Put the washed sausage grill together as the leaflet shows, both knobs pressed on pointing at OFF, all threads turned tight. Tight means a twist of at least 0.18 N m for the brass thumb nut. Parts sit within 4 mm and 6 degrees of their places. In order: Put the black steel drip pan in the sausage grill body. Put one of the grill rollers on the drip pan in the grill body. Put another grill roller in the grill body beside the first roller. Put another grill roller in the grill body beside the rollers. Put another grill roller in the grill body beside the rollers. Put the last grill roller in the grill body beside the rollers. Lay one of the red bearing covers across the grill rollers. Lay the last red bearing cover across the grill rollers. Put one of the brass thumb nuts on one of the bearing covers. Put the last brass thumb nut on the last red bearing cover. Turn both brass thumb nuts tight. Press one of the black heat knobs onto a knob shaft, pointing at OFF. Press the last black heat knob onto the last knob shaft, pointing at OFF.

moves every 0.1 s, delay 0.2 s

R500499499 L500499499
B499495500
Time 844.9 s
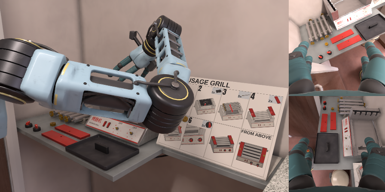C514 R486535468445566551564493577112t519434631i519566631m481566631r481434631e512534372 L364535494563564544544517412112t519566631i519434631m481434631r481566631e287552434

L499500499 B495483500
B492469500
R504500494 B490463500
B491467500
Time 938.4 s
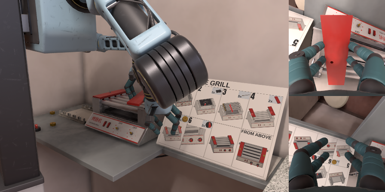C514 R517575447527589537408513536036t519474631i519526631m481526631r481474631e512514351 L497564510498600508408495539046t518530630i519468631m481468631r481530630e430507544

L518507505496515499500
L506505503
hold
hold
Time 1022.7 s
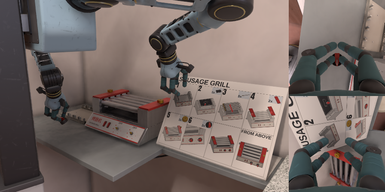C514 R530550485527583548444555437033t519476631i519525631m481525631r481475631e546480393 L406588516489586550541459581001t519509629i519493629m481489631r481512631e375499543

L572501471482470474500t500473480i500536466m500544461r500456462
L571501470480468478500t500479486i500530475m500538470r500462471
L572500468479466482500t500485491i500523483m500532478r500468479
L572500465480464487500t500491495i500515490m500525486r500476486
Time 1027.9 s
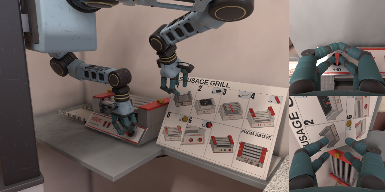C514 R530550485527583549444555437033t519476631i519525631m481525631r481475631e546480393 L480595490505600508423499564000t519508627i519496625m481490631r481511631e412531525

L503506504t500489495i500514493m500521490r500478490
L504507505t500475484i500533475m500537472r500462473
L504507506500500500500t500469477i500541462m500545458r500454458
Lt500475482i500533469m500543461r500455461
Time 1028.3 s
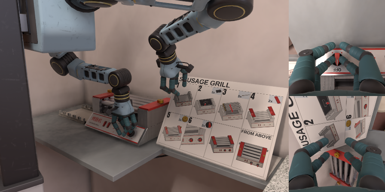C514 R529550485527583549444555437033t519476631i519525631m481525631r481475631e546480393 L480596490506600508423499564003t519511629i519491627m481490630r481512630e413530526

Lt500481488i500527479m500538471r500461471
Lt500487492i500520486m500532479r500467479
Lt500492496i500512492m500524486r500474486
Lt500498500i500504498m500516493r500483493
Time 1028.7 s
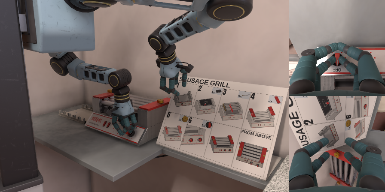C514 R529550484527583549445555438033t519476631i519525631m481525631r481475631e546480393 L480596490506599508423499564000t519506627i519497625m481491630r481511630e413530526

Lt500504503i500495503m500507498r500492498
Lt500506503i500492504m500503499r500496499
hold
L503505505t500493497i500508496m500516493r500483493
L501503503t500478487i500530480m500534478r500465478
L500501501t500468476i500541461m500545459r500454459
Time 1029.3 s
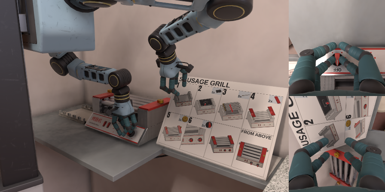C514 R529549484527583549445555438033t519476631i519525631m481525631r481475631e546480393 L480596490506599508423499564005t519512630i519491628m481491630r481512630e413530526

L498499500t500476483i500532471m500542465r500457465
L498497498t500482488i500525480m500536473r500462474
L497497498t500488493i500518488m500530482r500469482
R498499499 L497497497t500494496i500510494m500522488r500477488
